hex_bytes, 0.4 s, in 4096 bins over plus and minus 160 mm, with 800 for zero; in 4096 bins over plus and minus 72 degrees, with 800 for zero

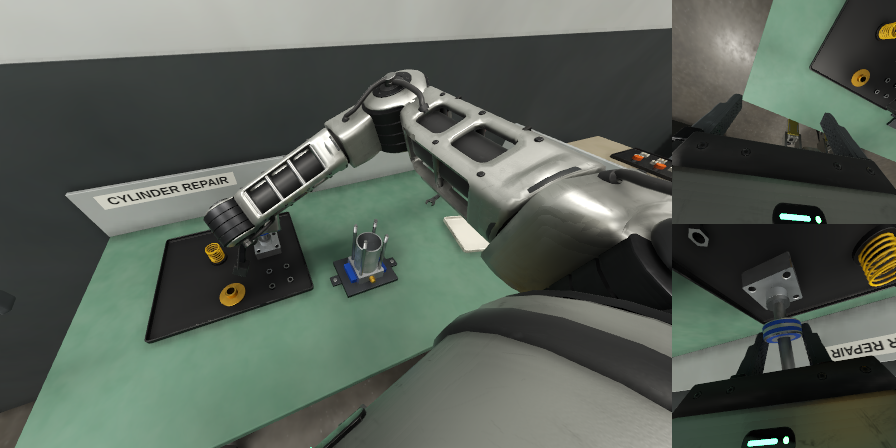R -184 387 389, -13 71 70, -98 0 -18, 47. L -409 225 77, 0 100 0, 84 0 54, 110. Base. Head -33 45. Camera 478, 0 71 71, 100 0 0

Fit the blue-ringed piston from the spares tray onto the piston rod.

8D38078DA800800800AA6800800800800800800000800800800800800
